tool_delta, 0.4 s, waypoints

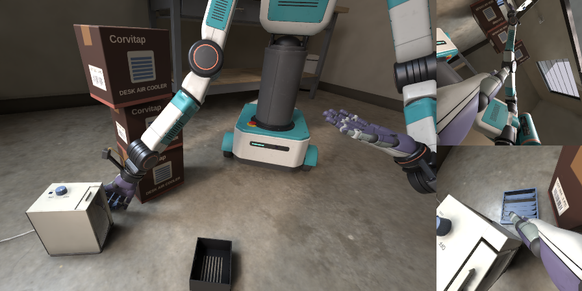R -321 494 440, -36 57 -74, -39 63 67, 28, tips 56 104 74, 27 140 93, 9 153 92, -17 143 91, -40 121 80. L 346 118 428, -35 -94 4, 78 -32 -54, 27, tips 56 -104 74, 27 -141 92, 5 -150 97, -17 -142 92, -40 -121 80. Camera 575, 3 49 87, 100 -5 0

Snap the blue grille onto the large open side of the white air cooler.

R490492502509502499498t500500500i500500500m494496504r500499501l500500500 L500500500500500500501t500500500i500500500m500501501r500500500l500501500
